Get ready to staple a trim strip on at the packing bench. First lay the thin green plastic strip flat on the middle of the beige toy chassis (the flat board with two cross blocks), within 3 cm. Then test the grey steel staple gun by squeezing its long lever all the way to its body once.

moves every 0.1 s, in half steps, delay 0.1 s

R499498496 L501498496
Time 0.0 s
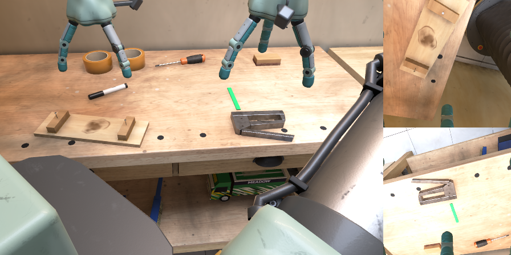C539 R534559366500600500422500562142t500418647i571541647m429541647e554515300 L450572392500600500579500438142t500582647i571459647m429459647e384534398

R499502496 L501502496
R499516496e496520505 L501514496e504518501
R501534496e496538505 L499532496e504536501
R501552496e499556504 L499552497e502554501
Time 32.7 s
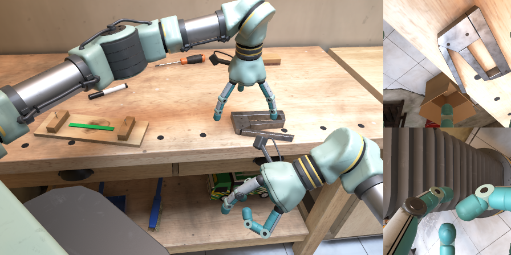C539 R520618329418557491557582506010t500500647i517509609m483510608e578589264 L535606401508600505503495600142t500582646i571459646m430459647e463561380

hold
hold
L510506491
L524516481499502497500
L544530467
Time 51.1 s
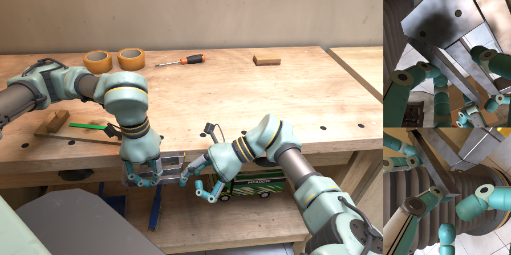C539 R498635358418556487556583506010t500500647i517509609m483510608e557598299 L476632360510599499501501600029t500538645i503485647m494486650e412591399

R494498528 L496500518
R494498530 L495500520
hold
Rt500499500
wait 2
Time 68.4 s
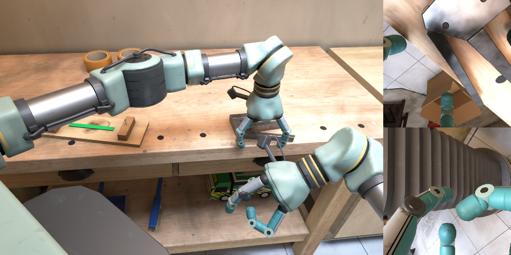C539 R522618330419558492557582506010t500500646i517509609m483510608e578588265 L549626392510599504505496600111t500578645i551472646m453473646e475571370

Lt500500501i496501501
Li496501501
Li495501500
Lt500496500i495502500
Lt500493500i495502500
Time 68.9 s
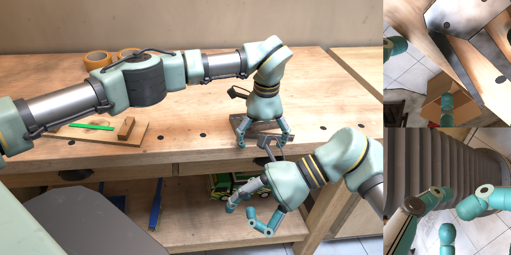C539 R522618330419558492557582506010t500500646i517509609m483510608e578588265 L548626392510599504505495600110t500579647i549472647m453473646e475570370

Lt500492500
Lt500492500i497501501
Lt500493500
Lt500493500
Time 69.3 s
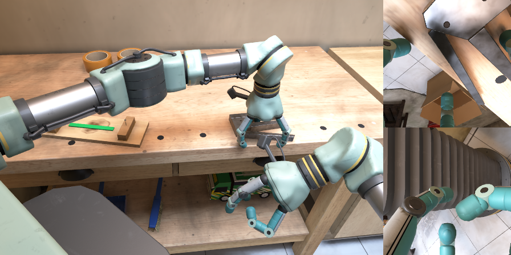C539 R522618330419558492557582506010t500500646i517509609m483510608e578588265 L549626392510599504505495600101t500568647i546473647m453473646e475570370

Lt500494500
Lt500494500i499501500
Lt500495500
Lt500496500i500501500
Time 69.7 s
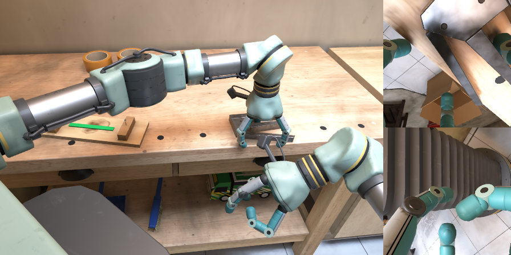C539 R522618330419558492557582506010t500500646i517509609m483510608e578588265 L548626392510599504505496600097t500563646i545473647m453473646e475570370

hold
hold
L497496497i500501500
L497480497
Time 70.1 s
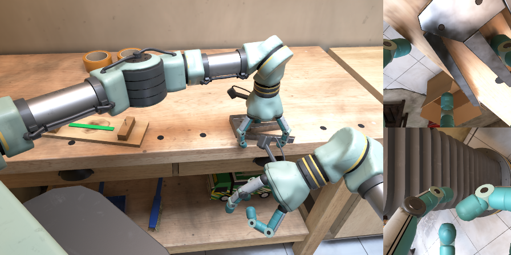C539 R522618330419558492557582506010t500500646i517509609m483510608e578588265 L549626392510599504505496600096t500561646i546473647m453473646e475570370

L495460496i501500500
L491432488t500499500
L485414482
L480408474t500499500e490458509
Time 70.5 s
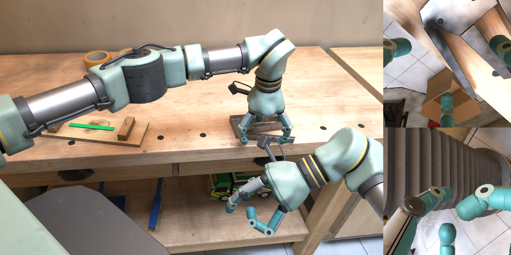C539 R522618330419558492557582506010t500500646i517509609m483510608e578588264 L549619391510599504505495600096t500560646i546474647m453473646e474565371

L477410469t500498500
L476422466t500496500
L478432467t500495500
L482446472
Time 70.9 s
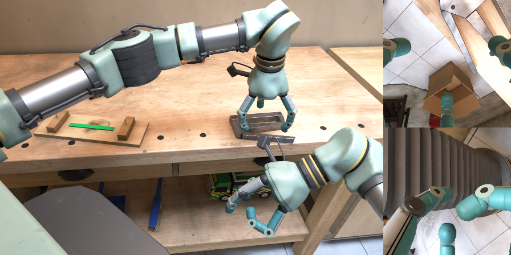C539 R522618330419558492557582506010t500500646i517509609m483510608e578588264 L546605387510599504505495600094t500558646i546474647m453473646e471559373

L485458478
L490474486t500499500
hold
hold
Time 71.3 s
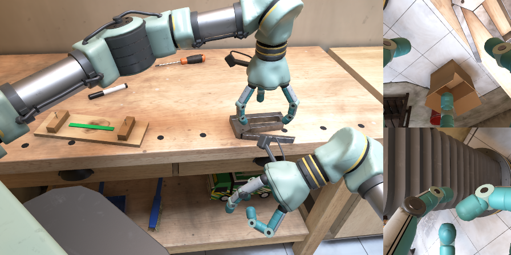C539 R522618330419558492557582506010t500500646i517509609m483510608e578588265 L543597382510599504505495600092t500554646i546473647m453473646e469554374

hold
hold
hold
hold
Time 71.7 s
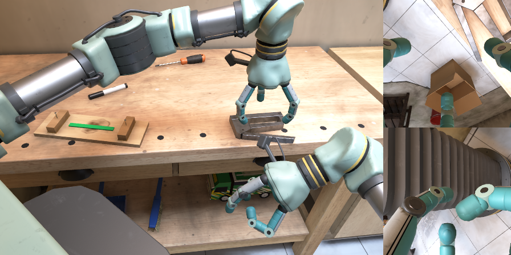C539 R522618330419558492557582506010t500500646i517509609m483510608e578588265 L544597382510599504505495600092t500554646i546474647m453473646e469554374

hold
hold
hold
hold
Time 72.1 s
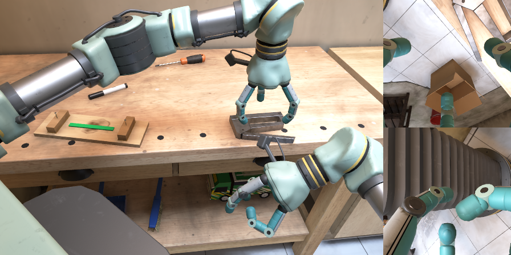C539 R522618330419558492557582506010t500500646i517509609m483510608e578588265 L544597382510599504505495600092t500554646i546474647m453473646e469554374

done
